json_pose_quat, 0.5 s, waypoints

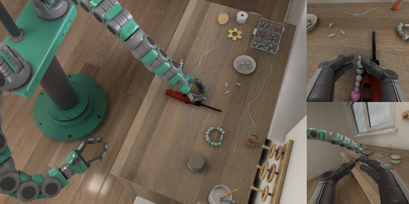R 622 -437 231, 50 86 -7, 84 -50 -20, 10, tips 0 -14 145, 12 12 147, -12 12 147. L 925 -12 30, 67 7 -74, 0 -100 -9, 15, tips 0 15 143, 12 -17 145, -12 -17 145. Camera 982 -730 1420, -17 40 -90, 95 31 -4
{"right": {"position": [0.622, -0.437, 0.231], "rotation": [0.400, -0.668, -0.298, -0.552], "gripper": 0.010, "thumb": [0.000, -0.014, 0.145], "index": [0.012, 0.012, 0.147], "middle": [-0.012, 0.012, 0.147]}, "left": {"position": [0.925, -0.012, 0.030], "rotation": [0.045, -0.932, 0.015, -0.359], "gripper": 0.015, "thumb": [0.000, 0.015, 0.143], "index": [0.012, -0.017, 0.145], "middle": [-0.012, -0.017, 0.145]}}

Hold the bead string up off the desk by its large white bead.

{"right": {"thumb": [0.000, -0.015, 0.146], "index": [0.012, 0.013, 0.147], "middle": [-0.012, 0.013, 0.147]}, "left": {"position": [0.926, -0.012, 0.023], "rotation": [0.044, -0.931, 0.016, -0.361], "gripper": 0.029, "thumb": [0.000, 0.024, 0.146], "index": [0.012, -0.022, 0.147], "middle": [-0.012, -0.022, 0.147]}}
